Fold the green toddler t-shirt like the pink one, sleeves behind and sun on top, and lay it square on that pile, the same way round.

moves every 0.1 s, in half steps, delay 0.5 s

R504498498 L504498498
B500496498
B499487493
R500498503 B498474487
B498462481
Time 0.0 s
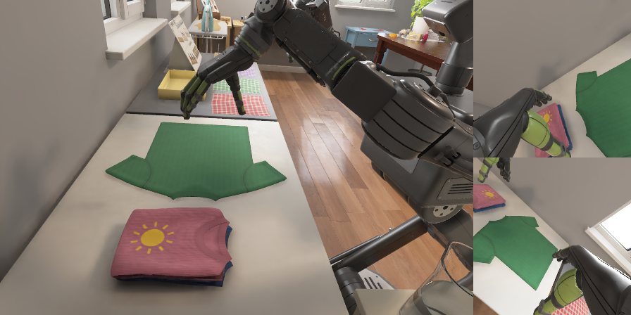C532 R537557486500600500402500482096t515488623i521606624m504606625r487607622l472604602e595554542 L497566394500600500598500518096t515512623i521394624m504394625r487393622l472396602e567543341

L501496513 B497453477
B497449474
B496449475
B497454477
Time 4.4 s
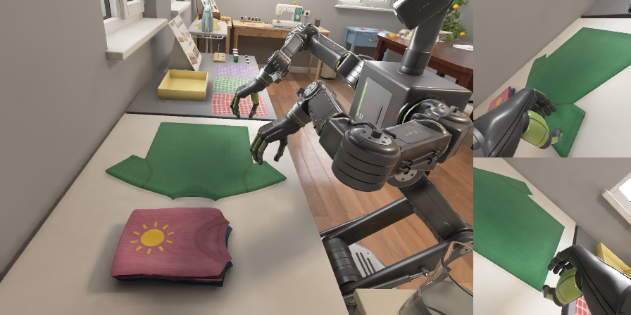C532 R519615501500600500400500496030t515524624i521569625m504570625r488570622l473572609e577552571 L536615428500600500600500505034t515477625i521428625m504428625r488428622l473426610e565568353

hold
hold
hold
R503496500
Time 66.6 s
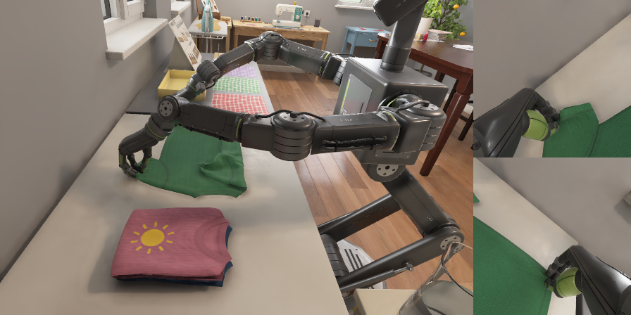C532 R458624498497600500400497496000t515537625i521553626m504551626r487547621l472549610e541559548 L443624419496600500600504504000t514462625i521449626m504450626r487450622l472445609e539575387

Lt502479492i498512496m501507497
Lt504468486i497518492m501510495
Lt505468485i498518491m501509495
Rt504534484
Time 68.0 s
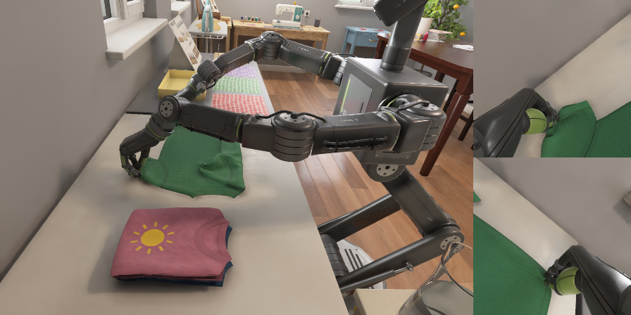C532 R458624498497600500400497496000t515538625i521551626m502547625r487547621l472549610e541559549 L444624419496600500600504504000t513452624i521450625m502453625r487453622l473451609e539575386

R506486499499498504500 L513466499499500504500
R507486500499500504500 L517466500499500504500
R510484500500500507500 L522466501501500506500t502504501i500501500m502497500r500496500l500498500
R513484499500500507500 L524464500501500506500t502505501i500499500l500496500
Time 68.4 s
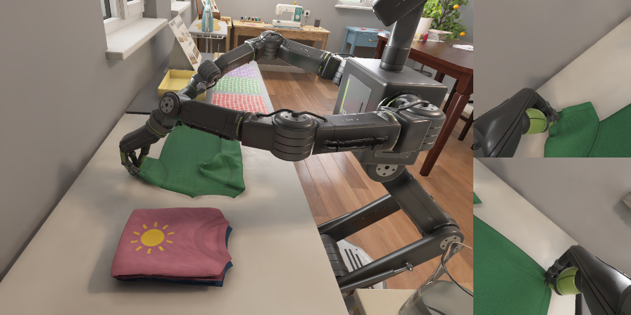C532 R458623498496600500400496496000t515539625i521551626m502547625r487547621l472549610e542558550 L444620418495600500600505504000t513452624i521450625m502453625r487453622l473451609e540572384

R513484499501500506500 L530462500499500504500r500497500
R513486499501500506500 L533464502499500504500t501500499i500502499m500499500
R514486501500500507500 L538464503501500506500t501497499i500504499
R519486501498500506500 L540466502501500506500t501499499i500503499
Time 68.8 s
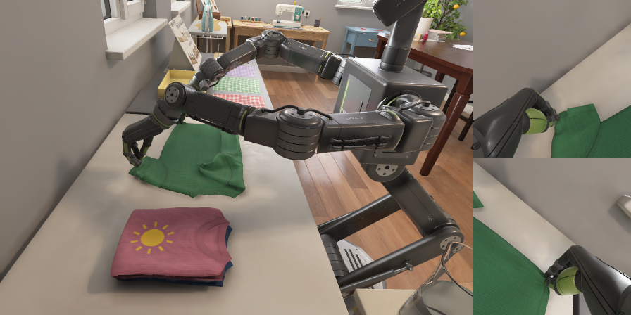C532 R459620498492600499400492495000t515539625i521551626m502546625r487547621l472549610e543557552 L447614419491600499600509504000t513452624i521450625m502453626r487453622l473451609e542569379

R520486500498500506500 L546468501501500506500t500500499
R522488501500500507500 L550472502500500507500i499502499
R522490501501500508500 L555476503498500506500t500499499
R523490502501500506500 L556478504499500504500
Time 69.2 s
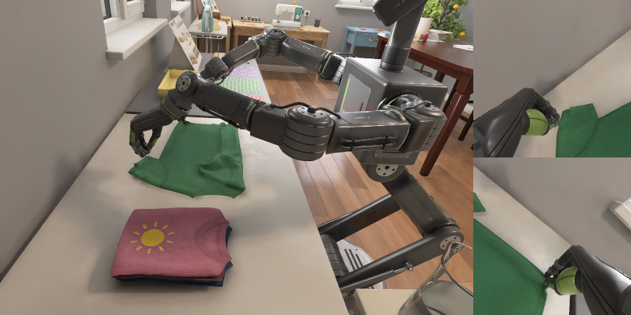C532 R461618498487599500401487495000t515539625i521551626m502547625r487547621l472549610e545555554 L453606419487599499599513504000t514455624i522448626m504451625r487449622l473447609e545565372

R523492502501500506500 L558484505501500506500
R523494502500500507500 L559488503500500507500
R526496502500500507500 L562494503500500507500
R524498500500500507500 L561498505501500506500m499499500
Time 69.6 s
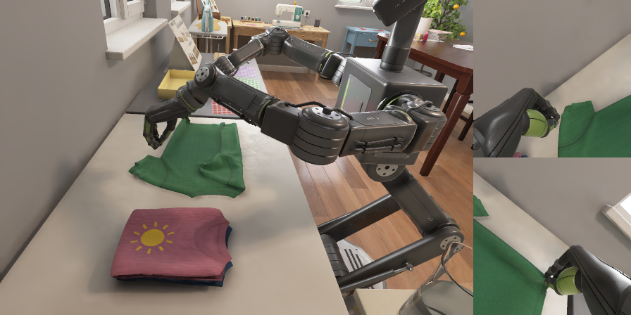C532 R465615499482598499402482495000t515539625i521551626m502547625r487547621l472549610e548555558 L462600420482598499598518504000t514456623i522448626m504451625r487449622l473447609e549563364

R524500500500500507500 L559502503499500504500i500502499
R523502502500500507500 L556506504499500504500
R522502501500500507500 L554512504498502506500i500501500
R522504501500500507500 L552516503500500507500t500499499i500501500
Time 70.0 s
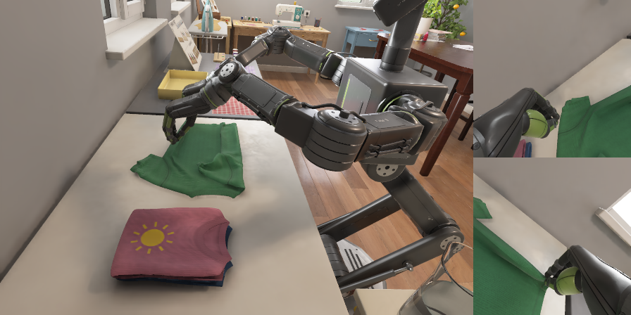C532 R470614499477597499403477495000t515539625i521551626m502547625r487547621l472549610e550555562 L474597421477597499597523505000t514455623i522448626m504451625r487449622l473447609e554562358

R520506500500500507500 L548518502501500506500
R519508501500500507500 L543522502499500504500
R516508502501500506500 L538524503499500504500
R514508501501500506500 L535526503501500506500t500499500
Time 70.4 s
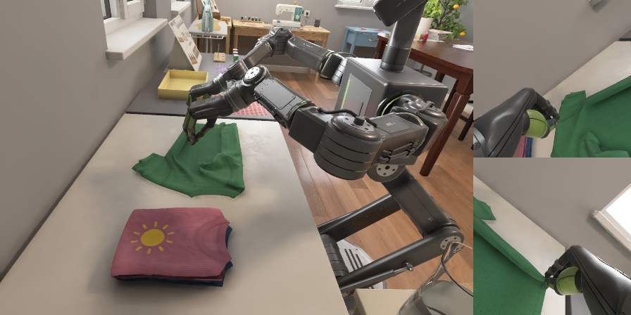C532 R474614500472596499404472495000t515539625i521551626m502547625r487547621l472549610e552557565 L486598422472596499596528505000t514455623i522448626m503450625r487449622l473447609e557563353

R513508499498500506500 L529526501501500506500
R512510501498500506500e504506505 L526526502499500504500
R509508501499500504500 L522526501499500504500
R507506500501500506500 L519526501499500504500
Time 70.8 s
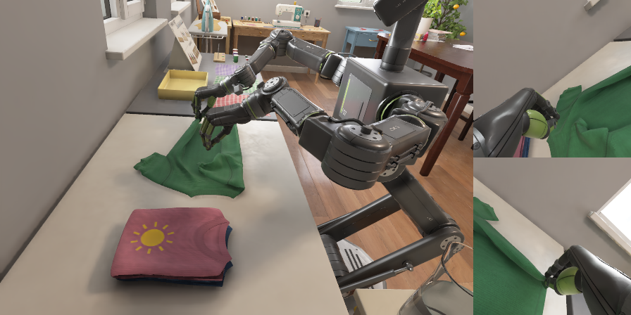C532 R478616500467594498406467496000t515539625i521551626m502547625r487547621l472549610e554559567 L496603422468595498595532504000t514456622i522448626m503450625r487449622l473447609e559566351

R507508500501500506500 L514524501499500504500
R506508499499500504500 L509522501
R504506501 L507520500500500503500
R504506501500500503500 L507518500499500504500
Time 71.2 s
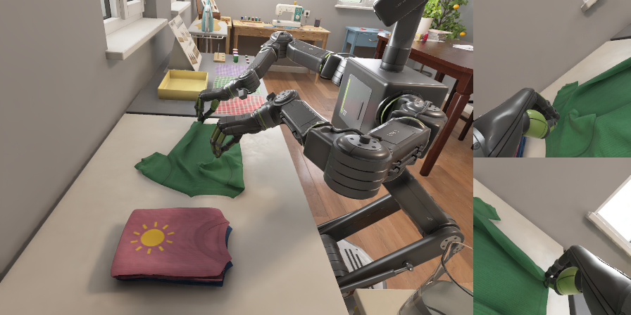C532 R480619500463593498407463496000t515539625i521551626m502546625r487547621l472549610e554560568 L501608423464593498593536504000t513456623i522448626m503450625r487449622l473447609e560569349

R503506500500500503500 L506516499
R503504500500500503500 L503512500500500503500
R503502500500500503500 L502508501
Lm501500500
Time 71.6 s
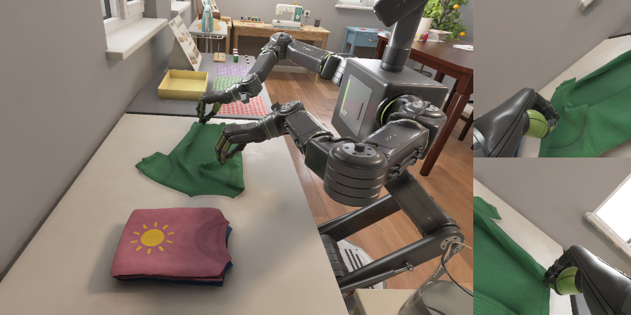C532 R481620500460592498408460496000t515539625i521551626m502546625r487547621l472549610e554562569 L503614423462592498592538504000t513456623i522448626m503450625r487449622l473447609e560573349

hold
hold
hold
hold
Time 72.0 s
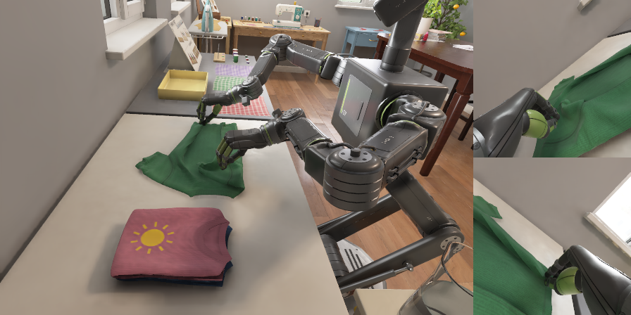C532 R481622500458591498409458496000t515539625i521551626m502547625r487547621l472549610e554564569 L504617423459591498591541504000t513456623i522448626m503450625r487449622l473447609e560575349

hold
hold
hold
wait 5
L494486498500500497500t500502500i501499500m499498501r500498500l499498500
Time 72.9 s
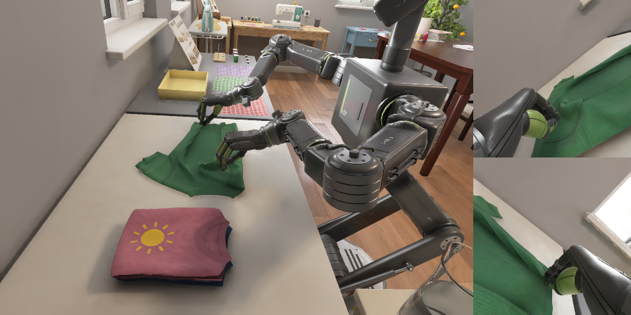C532 R481622500458591498409458496000t515539625i521551626m502547625r487547621l472549610e554564569 L504617423459591498591541504000t514456623i522448626m504450625r487449622l473447609e560575350

L486474499501500496500t500511501i502491501m499492501r500492500l499492501
L476468502500502493500t500521501i501483501m499482501r500482501l499486501
L470472503500502490500t500521500i500481500m500481500r500486500l500484500
L462478502500500490500t501513500m501488499
L453488503501500488500i498495499m501495499r500495499l501493499
L445492504501500488500
L438494507501500486500t500500501
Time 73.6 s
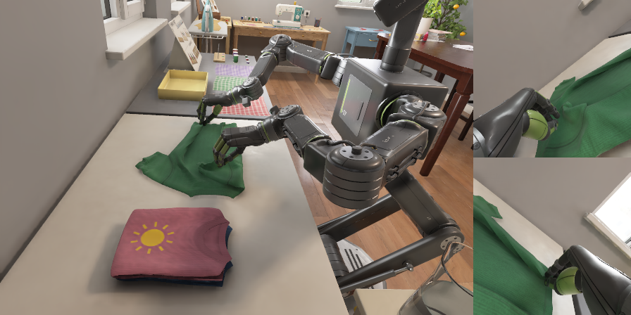C532 R481622500458591498409458496000t515539625i521551626m502547625r487547621l472549610e554564569 L501614423462593498593538504011t514466624i524440627m503441626r487440622l472439610e559572350

L431494507501500486500i499501500
L428494507501500486500t500499500
L428494507502500487500
L428496507501500488500t501499500
